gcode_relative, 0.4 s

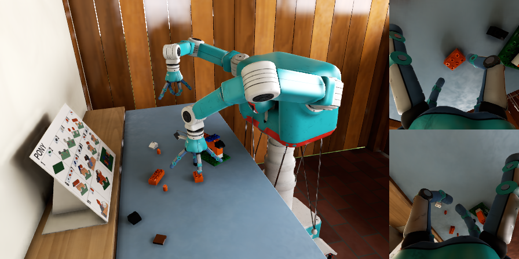R 396 -345 200, 1 0 -100, -29 96 0, 11, tips 0 -13 111, 96 0 108, 0 12 111, -92 0 112. L 471 101 62, 1 0 -100, -20 -98 0, 62, tips 0 37 123, 96 0 108, 0 -38 123, -92 0 112. Base. Camera 797 959 651, -32 -84 -43, -92 38 -5

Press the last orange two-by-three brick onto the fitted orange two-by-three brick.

T1 G91 G1 X0.0 Y0.0 Z0.0 A0.0 B0.0 C0.0 S11.7
T2 G91 G1 X0.1 Y0.5 Z-4.4 A0.0 B0.0 C0.0 S61.6
